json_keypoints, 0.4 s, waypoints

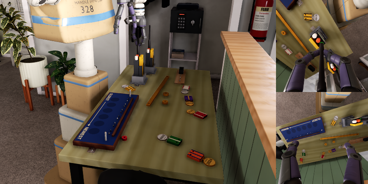R 341 -108 333, 0 0 -100, 0 100 0, 126, tips 0 -74 146, 0 74 147. L 264 134 204, 1 1 -100, -95 30 0, 4, tips 0 10 144, 0 -11 145. Base. Camera 920 -1023 533, -45 79 -42, 87 50 1
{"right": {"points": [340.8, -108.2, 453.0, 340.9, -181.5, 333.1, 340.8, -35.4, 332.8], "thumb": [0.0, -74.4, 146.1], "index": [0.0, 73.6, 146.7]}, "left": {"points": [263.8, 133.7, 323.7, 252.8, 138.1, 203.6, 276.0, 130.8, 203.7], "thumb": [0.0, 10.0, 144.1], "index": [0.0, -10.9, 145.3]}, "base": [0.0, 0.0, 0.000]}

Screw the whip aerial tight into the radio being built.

{"right": {"points": [340.6, -109.2, 452.9, 340.8, -182.5, 333.1, 340.7, -36.4, 332.8]}, "left": {"points": [263.5, 132.0, 322.2, 247.9, 137.5, 202.1, 280.3, 127.3, 202.2], "thumb": [0.0, 16.1, 144.5], "index": [0.0, -16.2, 145.9]}, "base": [-0.3, 0.8, 0.000]}
